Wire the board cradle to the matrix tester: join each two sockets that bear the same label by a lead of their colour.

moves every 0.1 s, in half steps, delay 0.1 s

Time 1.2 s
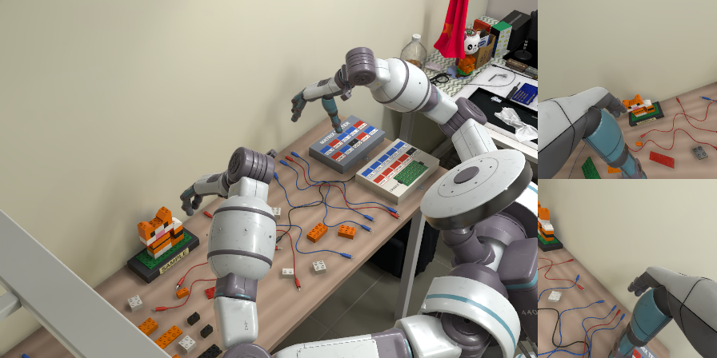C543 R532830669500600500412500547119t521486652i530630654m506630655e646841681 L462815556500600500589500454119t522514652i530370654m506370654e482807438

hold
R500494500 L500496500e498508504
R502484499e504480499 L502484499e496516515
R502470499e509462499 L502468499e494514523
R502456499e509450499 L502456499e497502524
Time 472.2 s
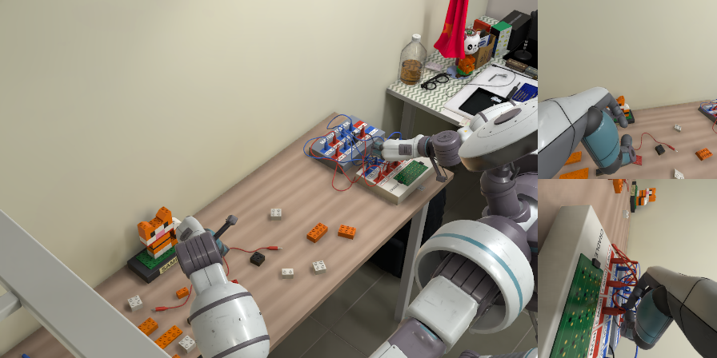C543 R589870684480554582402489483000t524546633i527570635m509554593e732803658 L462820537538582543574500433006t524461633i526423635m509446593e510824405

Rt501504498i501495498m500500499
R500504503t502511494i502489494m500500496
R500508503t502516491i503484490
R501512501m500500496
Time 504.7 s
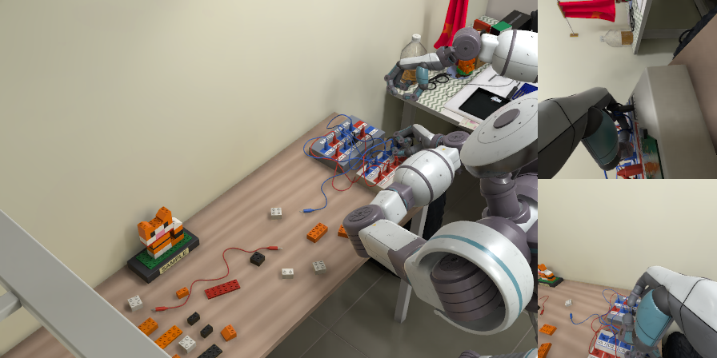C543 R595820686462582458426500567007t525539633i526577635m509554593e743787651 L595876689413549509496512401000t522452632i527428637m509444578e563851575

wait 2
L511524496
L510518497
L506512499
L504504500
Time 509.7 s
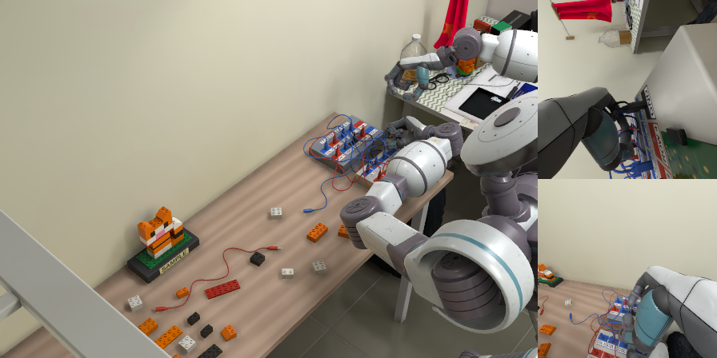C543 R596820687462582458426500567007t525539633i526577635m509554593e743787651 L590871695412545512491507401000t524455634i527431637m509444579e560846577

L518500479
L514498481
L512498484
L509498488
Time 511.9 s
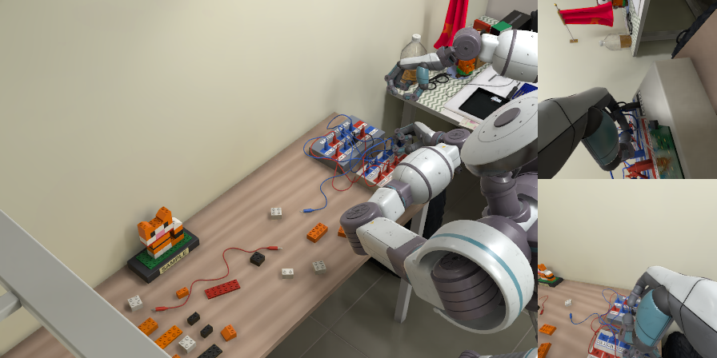C543 R596821687462582458426500567007t525539633i526577635m509554593e743787651 L595872689412546511491508401000t524455634i527431637m509444579e561849575

L498502501
L498506501e497494504
L500510500
L500510500
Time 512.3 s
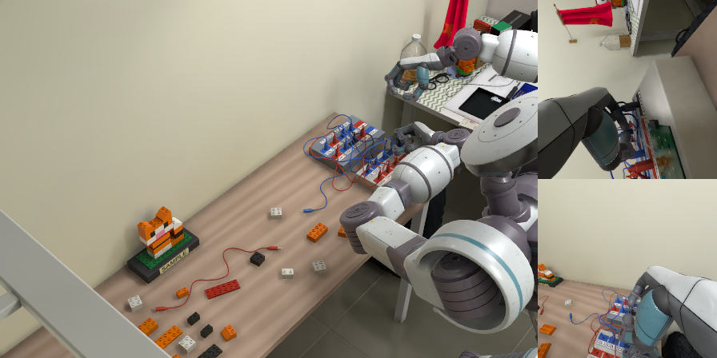C543 R596820687462582458426500567007t525539633i526577635m509554593e743787651 L595872689412546511491508401000t524455634i527431637m509444579e560848576

hold
hold
L500502500
L500498500
L502498499
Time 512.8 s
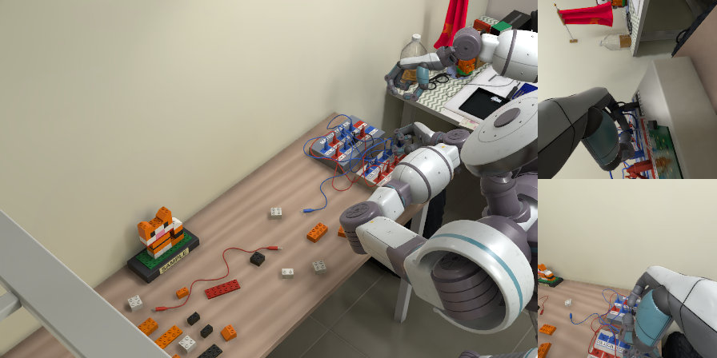C543 R596820687462582458426500567007t525539633i526577635m509554593e743787651 L595872689412546511491508401000t524455634i527431637m509444579e560848576

L503498498
L503500498
L503504498
L503508498
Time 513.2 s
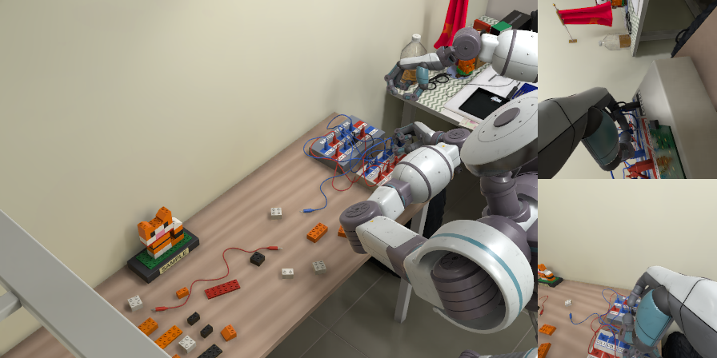C543 R596821687462582458426500567007t525539633i526577635m509554593e743787651 L595872689412546511491507401000t524455634i527431637m509444579e560848576

L502510499
hold
hold
L502504499
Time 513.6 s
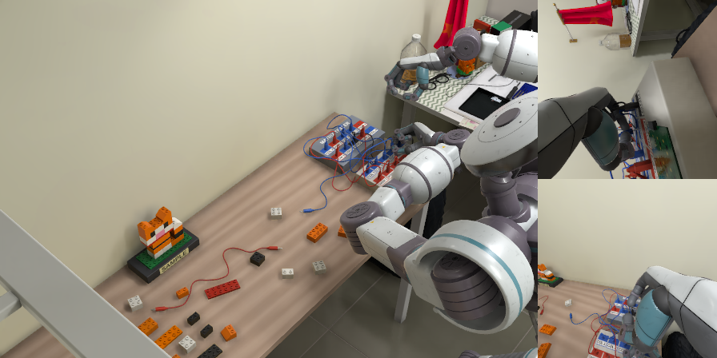C543 R596820687462582458426500567007t525539633i526577635m509554593e743787651 L595872689412546511492508401000t524455634i527431637m509444579e561848576

L502500499
L501498502
L501496502
L500500500
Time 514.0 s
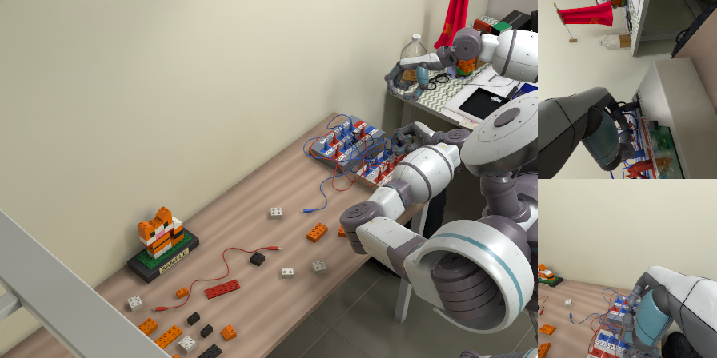C543 R596821687462582458426500567007t525539633i526577635m509554593e743787651 L595872689412546511491508401000t524455634i527431637m509444579e561848576

L500506500
L500510500
L500510500
hold
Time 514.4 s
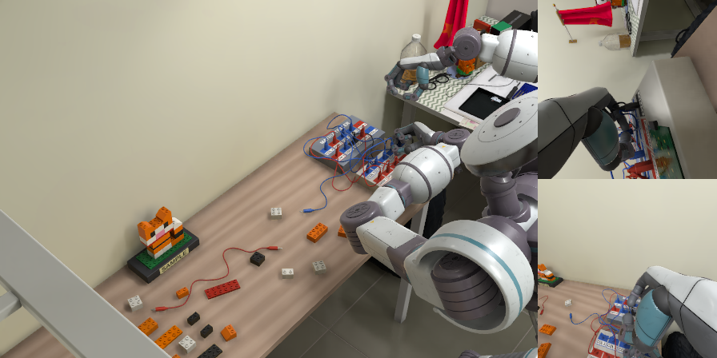C543 R596820687462582458426500567007t525539633i526577635m509554593e743787651 L595872689412546511491508401000t524455634i527431637m509444579e561848575

hold
hold
L500504500
L500500500
L498498501
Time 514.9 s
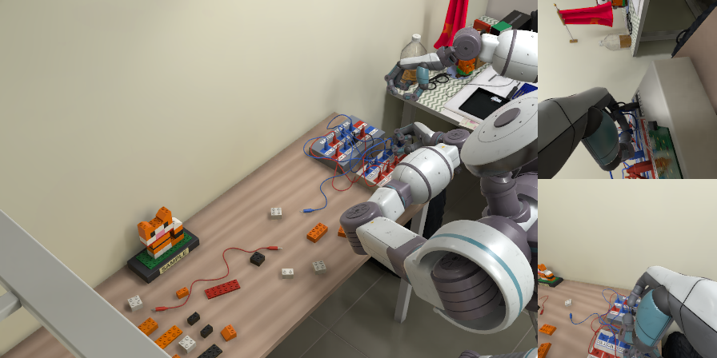C543 R596820687462582458426500567007t525539633i526577635m509554593e743787651 L595872689412546512491508401000t524455634i527431637m509444579e560848575

L498498501
L498502501
L498506501
L498508501
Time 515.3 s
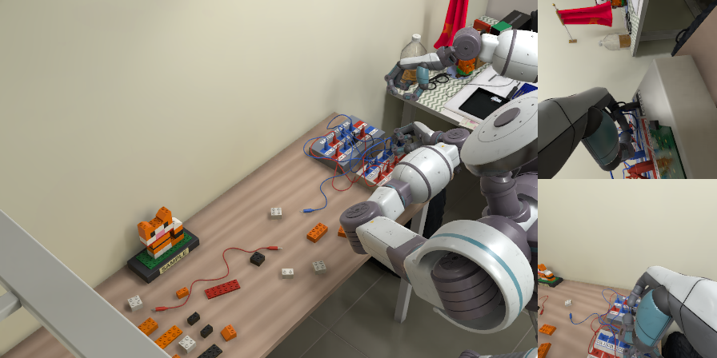C543 R596820687462582458426500567007t525539633i526577635m509554593e743787651 L594872690412546511491507401000t524455634i527431637m509444579e560848576

L498510501
hold
hold
hold
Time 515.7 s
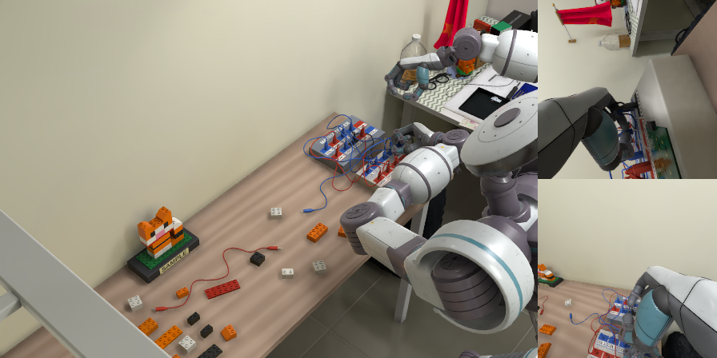C543 R596820687462582458426500567007t525539633i526577635m509554593e743787651 L594873690412546511491508401000t523455634i527431637m509444579e561849575

L500500500
L500498500
L498496501
L497498502
L496502500t502491495i502510494
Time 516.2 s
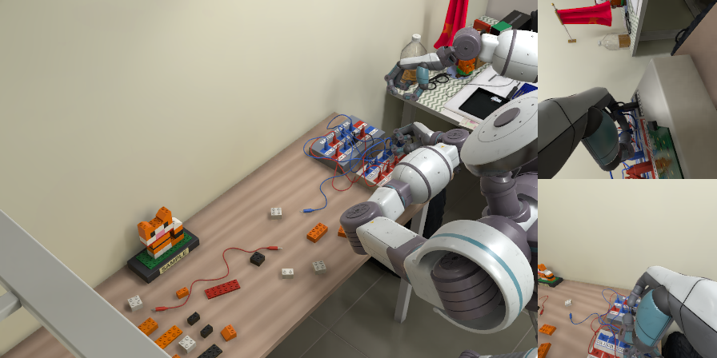C543 R596821687462582458426500567007t525539633i526577635m509554593e743787651 L594873690412546511491507401000t523455634i527431637m509444579e560848576

L496506500t501494497i501507496
L498510501t501495498
L498510501
hold
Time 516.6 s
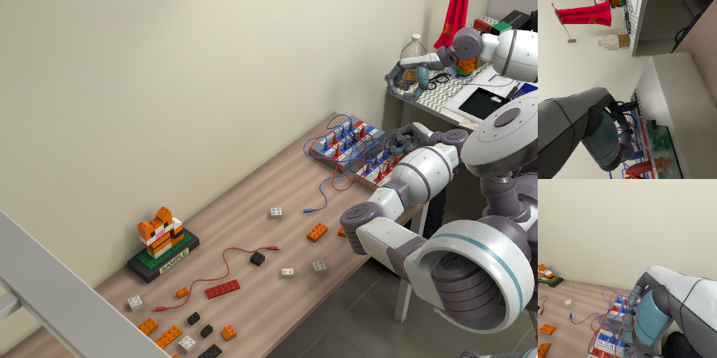C543 R596820687462582458426500567007t525539633i526577635m509554593e743787651 L593874690412546511491507401000t523456634i527431637m509444579e560849575

Lt501493497
Li502508496
Lt502491496i502509495
Li502510495
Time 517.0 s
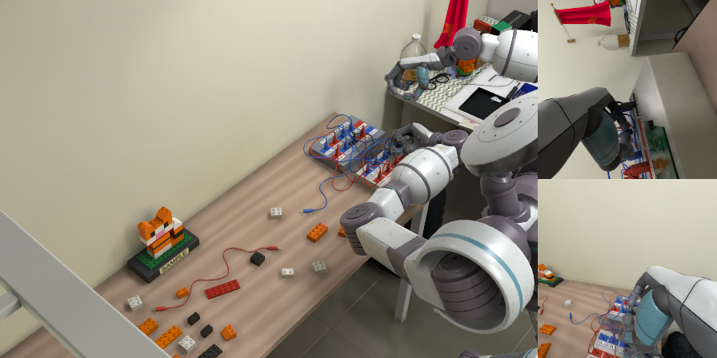C543 R596820687462582458426500567007t525539633i526577635m509554593e743787651 L593874690412546511491507401000t523455634i527431637m509444579e560849575

Lt502490495i502511494
Lt502489495
hold
hold
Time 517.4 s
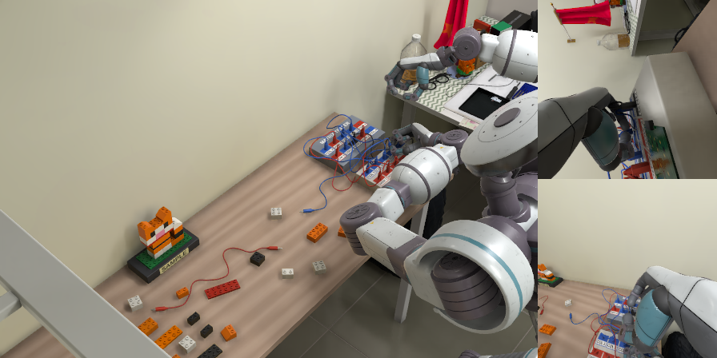C543 R596820687462582458426500567007t525539633i526577635m509554593e743787651 L593874690412546511491507401000t523455634i528431637m509444579e560849575

hold
hold
L503502501
L504502500t502491495i501510494
L507502501t502491496
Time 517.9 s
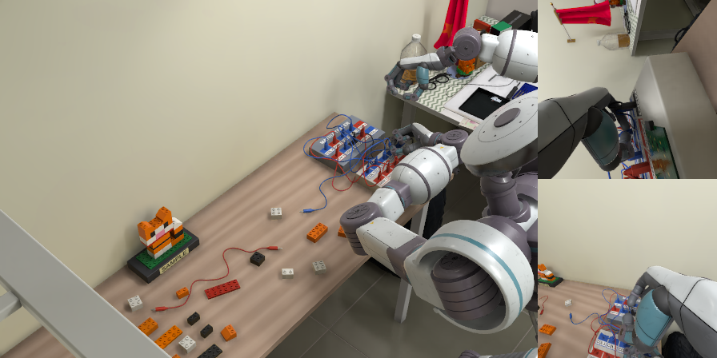C543 R596820687462582458426500567007t525539633i526577635m509554593e743787651 L594874690412546511491507401000t523455634i528431637m509444579e561849575

L509502500i501509495e503494505
L511502499t502492496
L511502499
Li502508495
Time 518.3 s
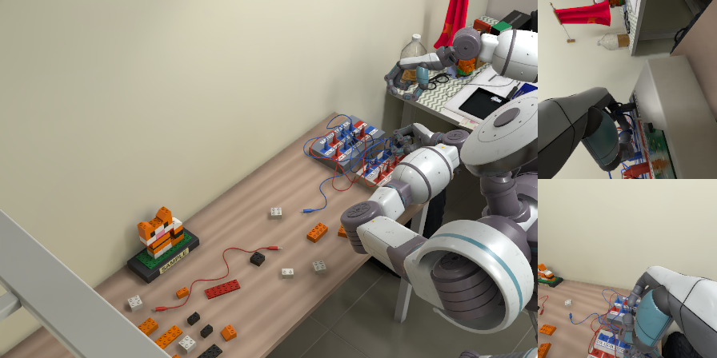C543 R595820687462582458426500567007t525539633i526577635m509554593e743787651 L594874690412546511492507401000t523455634i527431637m509444579e561848576

hold
hold
Lt501493497i501508496
Lt502489495i502512494m500500501
Lt503484492i503516490
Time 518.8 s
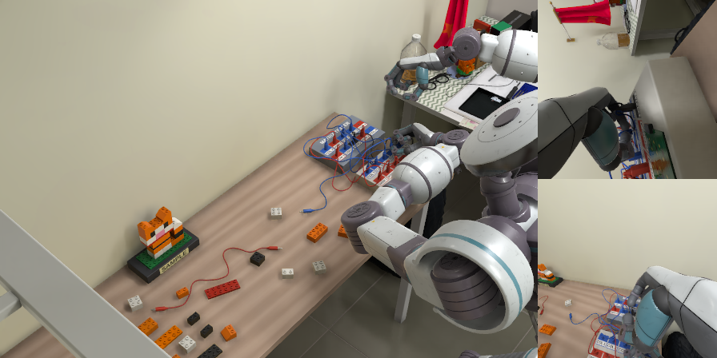C543 R596821687462582458426500567007t525539633i526577635m509554593e743787651 L594874690412546510492507401000t523455634i527431637m509444579e561848576

L509502500i504517490
L511506499
L511508499m500500499
L511510499
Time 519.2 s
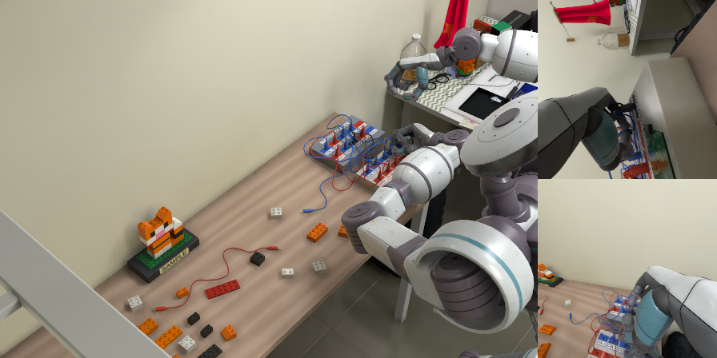C543 R596820687462582458426500567007t525539633i526577635m509554593e743787651 L594874690412546510492507401000t523455634i527431637m509444579e562848576

L511510499
L511510499499504503500
hold
hold
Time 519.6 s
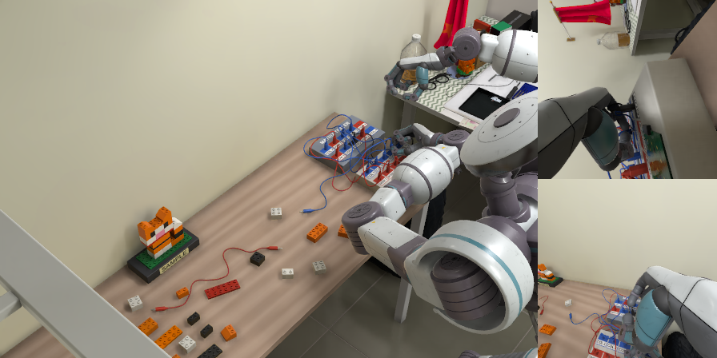C543 R595820687462582458426500567007t525539633i526577635m509554593e743787651 L594874690412546510493508401000t523455634i527431637m509444579e562849576

L511512499
L511518499
L512522498
L511528496
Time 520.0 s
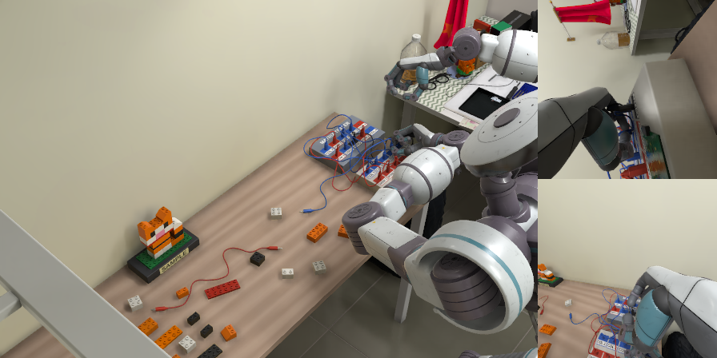C543 R596820686462582458426500567007t525539633i526577635m509554593e743787651 L595875690412546510493508401000t522455634i527431637m509444579e562849576

L512532498
L512534498
hold
L512532498
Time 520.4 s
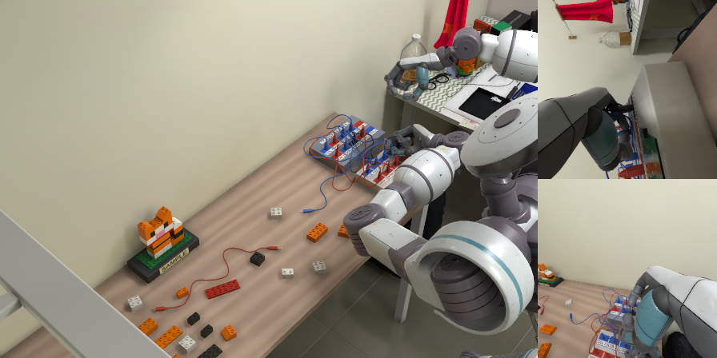C543 R595820686462582458426500567007t525539633i526577635m509554593e743787651 L595876689412547510494511401000t522454633i527430637m509444579e563850575

hold
hold
hold
hold
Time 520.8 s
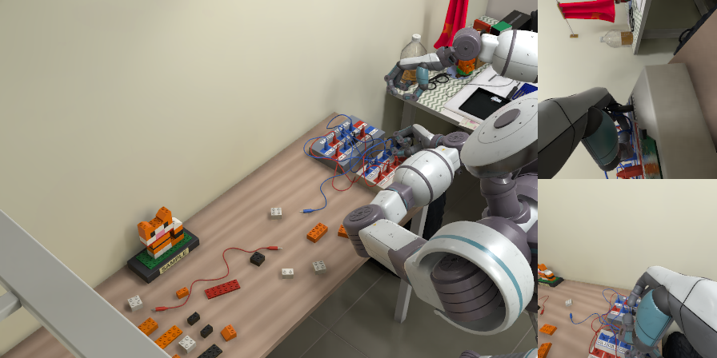C543 R595820686462582458426500567007t525539633i526577635m509554593e743787651 L595876689413548510495512401000t522454633i527430636m509444579e563850575

hold
L512526498
L512522498
L512516498
L514512497
L516510496
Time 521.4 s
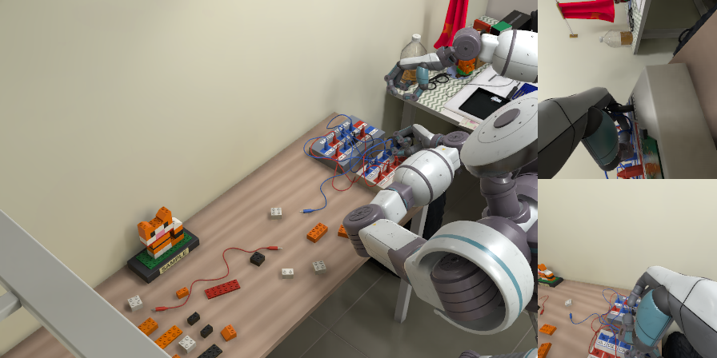C543 R596820686462582458426500567007t525539633i526577635m509554593e743787651 L595875689413548510495511401000t523454633i527430636m509444579e563850575

L518508495
L520512496
L520516496
L519522494
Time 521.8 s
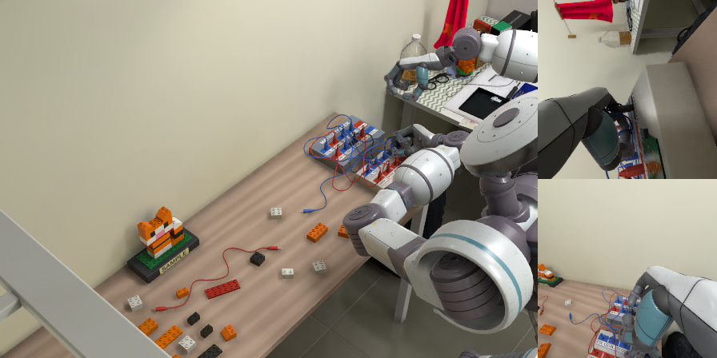C543 R595820687462582458426500567007t525539633i526577635m509554593e743787651 L595875689412547509495510401000t523454634i527430637m509444579e563850575

L519526494
L519528497
L519532497
hold
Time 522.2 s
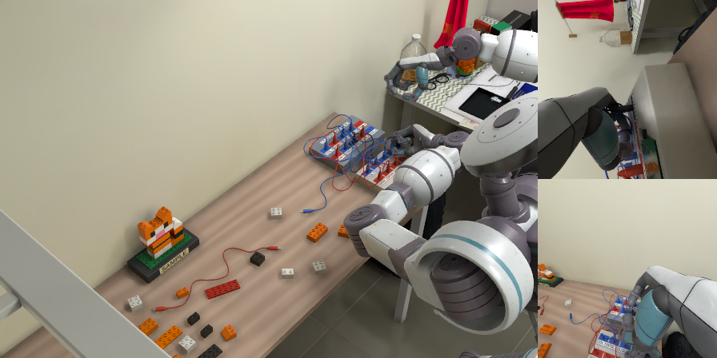C543 R595820686462582458426500567007t525539633i526577635m509554593e743787651 L595876689413548509496511401000t522454633i527429637m509444579e563851575

hold
hold
L511516499e488492502
L503502501i504518490
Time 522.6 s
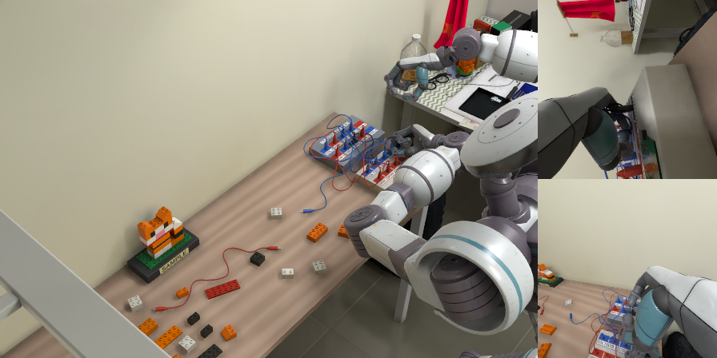C543 R595820686462582458426500567007t525539633i526577635m509554593e743787651 L595876689413548509496511401000t522454633i527429637m509444579e563850575

L503500501t504490494i503513492m500501503
Lt502499498i501502497m500502509
Lt500504500i499494499m500501509
Lt500505500i499493500m500500508
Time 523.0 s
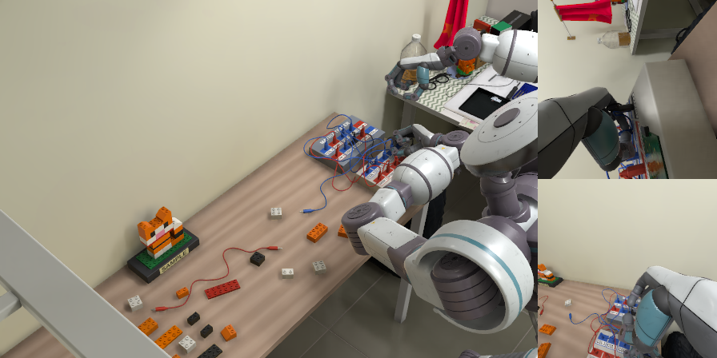C543 R596820687462582458426500567007t525539633i526577635m509554593e743787651 L594875689412546510493508401000t525455633i527428635m509446586e562849576

Lt499506500i499494500m499500507
Lt500503500i500497500
Lm500500502
Lt500499500
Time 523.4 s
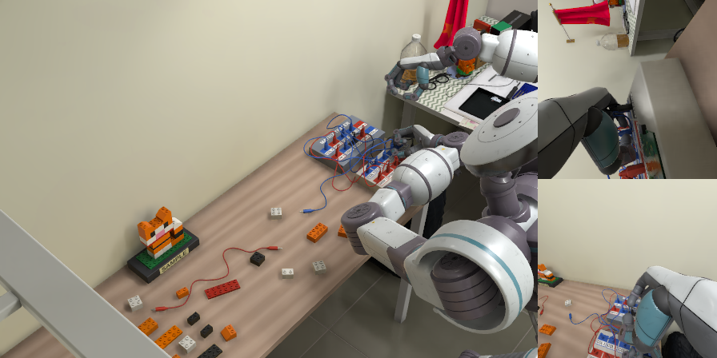C543 R596820687462582458426500567007t525539633i526577635m509554593e743787651 L595875690411545511491507401006t524461633i526422636m508446593e561849576

hold
Li500501499
Li500502499
L503500501
L502494499i500502499
L500486500i500502499
L499480498i500502500
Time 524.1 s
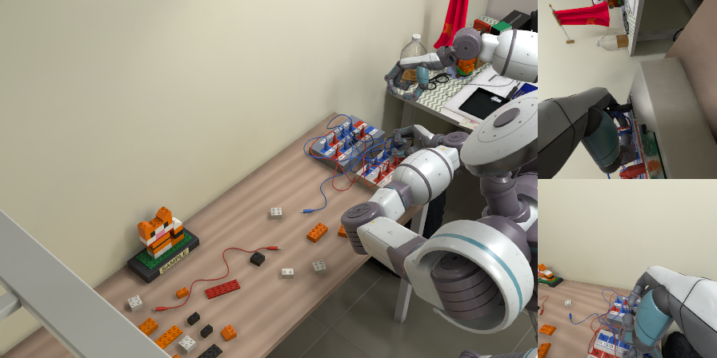C543 R596820687462582458426500567007t525539633i526577635m509554593e743787651 L595875690411545511491507401005t524460633i526423635m509446593e561848576

L497480499i500499500
L496484500t500496500
L497488502i500499500
Lt500496500
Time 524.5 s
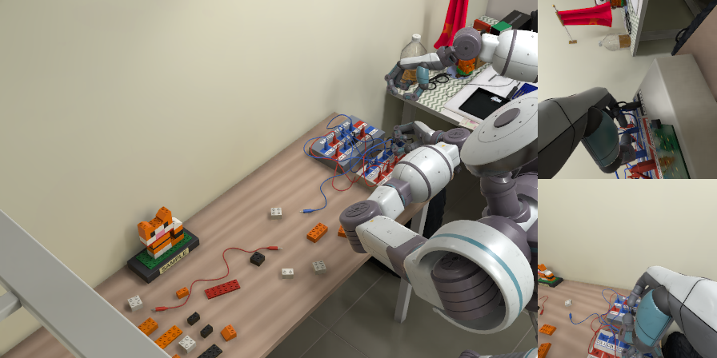C543 R596820687462582458426500567007t525539633i526577635m509554593e743787651 L594871689411545511491507401003t524458633i526422635m509446593e560847576

L500498500t500497500
Lt500497500
hold
Lt500501500i500501500
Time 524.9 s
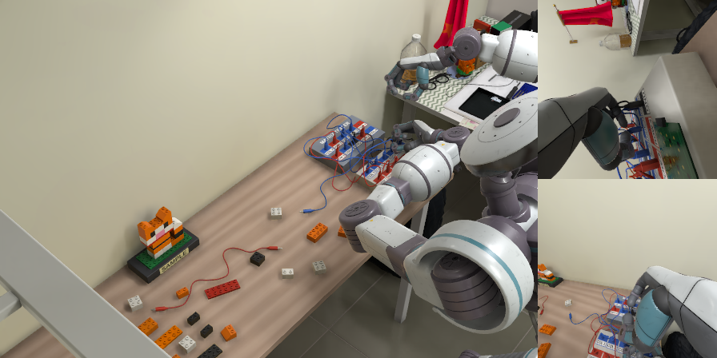C543 R596820687462582458426500567007t525539633i526577635m509554593e743787651 L594870690411545511491507401000t524454633i526422635m509446593e560847576

L500502500t501497497i501505498m500500498
L500506500t502491495i502510496m500501496
L502508499t502487493i502513494
L502512499t502489495m500500496
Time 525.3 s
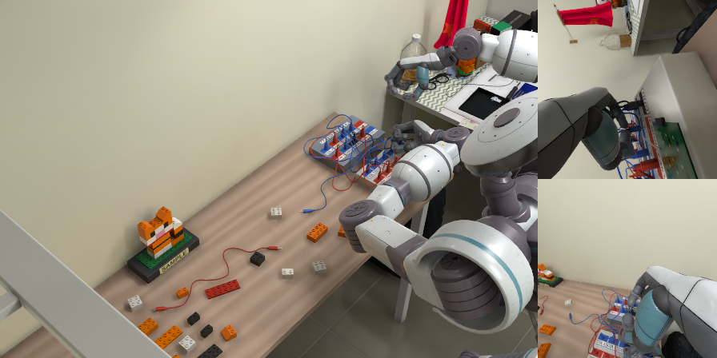C543 R596820687462582458426500567007t525539633i526577635m509554593e743787651 L594871689411545511491507401000t524452631i527427633m509446590e560848576

L502518499t502488494i502511495m500500496
L500520500m500500496
L502522499t503487494i502511495m500500496
L502522499m500500496
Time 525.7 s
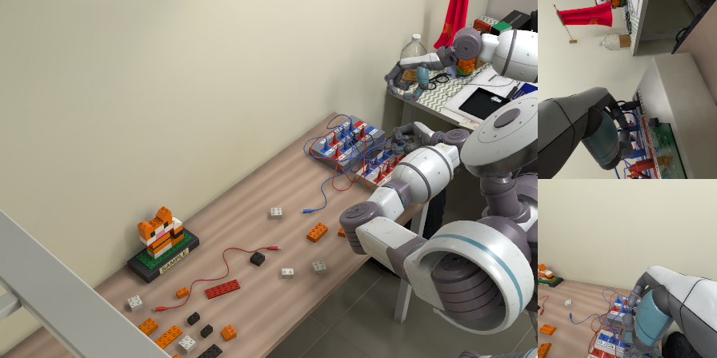C543 R596820686462582458426500567007t525539633i526577635m509554593e743787651 L594872689411545512491508401000t523451632i527428633m509446585e560849575

L503522501
Lt504487493i502512494m500499497
hold
hold
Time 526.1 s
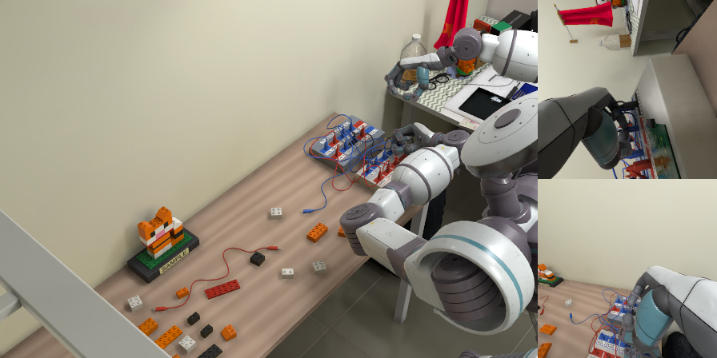C543 R596820686462582458426500567007t525539633i526577635m509554593e743787651 L594873689412545512491508401000t521451632i527428634m509445580e560849575

L501508502m500499498e499494503
L501498502e497490504
L501496502t504492495i502509496m500500502e497492504
Lt502502499i500501500m500502508
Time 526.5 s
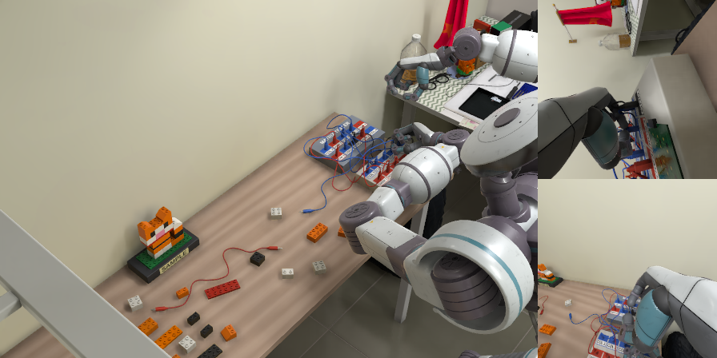C543 R596821687462582458426500567007t525539633i526577635m509554593e743787651 L594872689412545511491507401000t523451633i527428634m509445579e560848576

Lt501509500i499495501m500501509
Lt501510501i499493502m500500508
L503500501i499494502m500499507
Lt500503500i499496501
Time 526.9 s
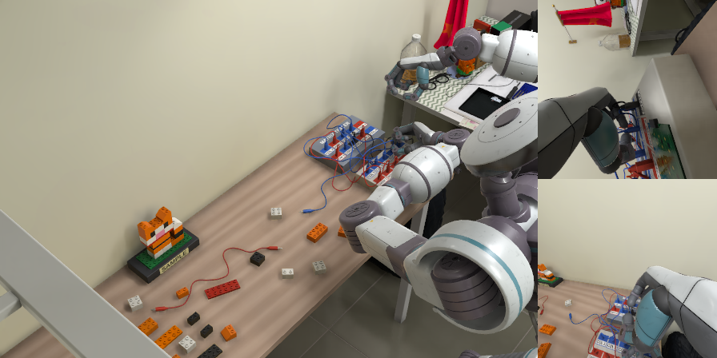C543 R596820687462582458426500567007t525539633i526577635m509554593e743787651 L594872689411545511491507401006t524461633i526422636m509446590e560848576

Li500499500
Li500501500
Lt500499500
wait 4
L503498498
L508492498
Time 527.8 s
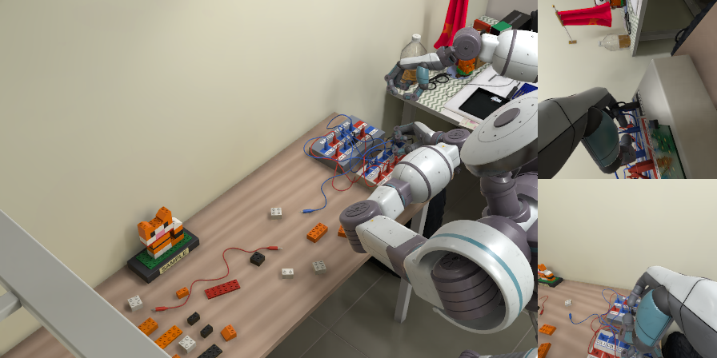C543 R596820687462582458426500567007t525539633i526577635m509554593e743787651 L594872689411545511491507401006t524461633i526422636m509445593e560848576

L520484498
L528476496i500501499
L534464495
L535454492501502497500
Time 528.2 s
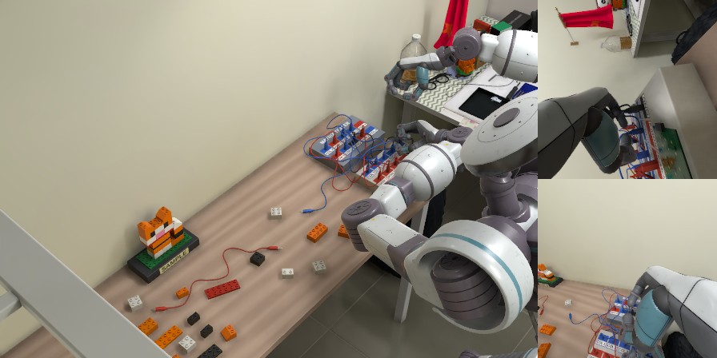C543 R596821687462582458426500567007t525539633i526577635m509554593e743787651 L599868689411545511491507401006t524460633i526423635m509445593e563846578

L525448488504504495500
L510450481506506494500e475490496
L488454470509512488500e444500478
L469458460515518482500e415508458
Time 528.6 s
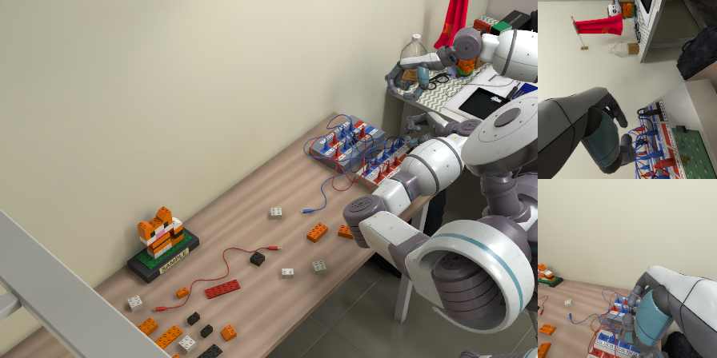C543 R596820687461582458426500567007t525539633i526577635m509554593e743787651 L603858686414548517487511401006t524460633i526423635m509445593e558845577

L456460454518520479500e387492448
L450462447520522478500e368462447
L443464442519522476500e366460435
L437466436517520472500e376486413
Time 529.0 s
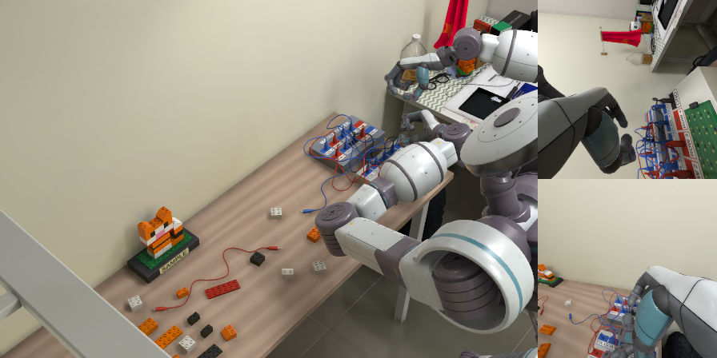C543 R596821687461582458426500567007t525539633i526577635m509554593e743787651 L595850676426557536474526407006t524460633i526423635m509445593e532840565

L429468430515518469500e390510392
L423470424513516470500e398520378
L422472422509514470500e412524375
L423476424507512471500e429532372
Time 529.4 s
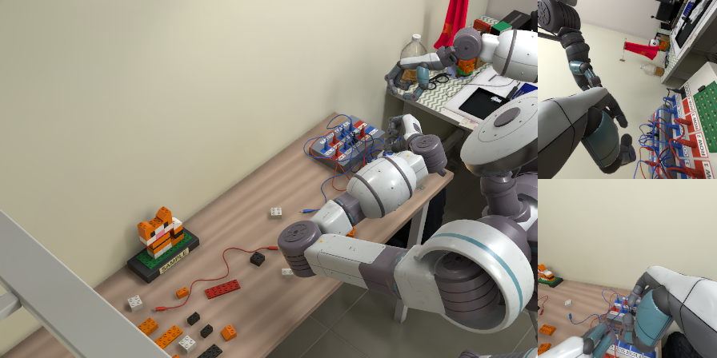C543 R596820687461582458426500567007t525539633i526577635m509554593e743787651 L581843662445566551470542414006t524460633i526423635m509445593e511843541

L422478425505510472500e437524370
Ri500501500 L418478422502508471500e438506367
R495504496 L417478420501504472500e439490369
R486510487500504500500 L417482420501502472500e446484370
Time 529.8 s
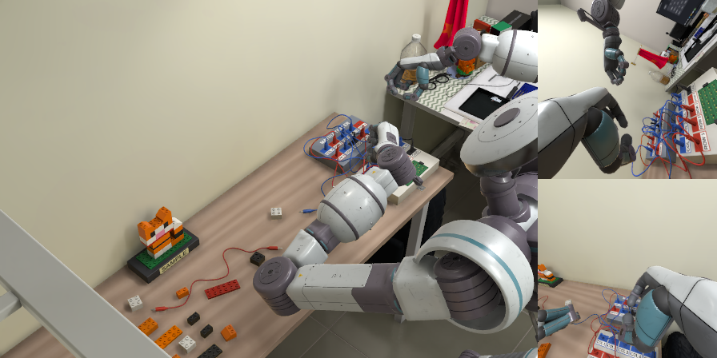C543 R596820687461582458426500567007t525539633i526578635m509554593e743787651 L566838646463574557474550418006t524460633i526423635m509445593e498845514

R472522474500508500500 L417484420498500471500e453478370
R458532461498512501500 L417484420496500472500e461470371
R441542448499516503500 L420482421494498473500e466462373
R431546438499520503500 L418484422493496474500e472456376
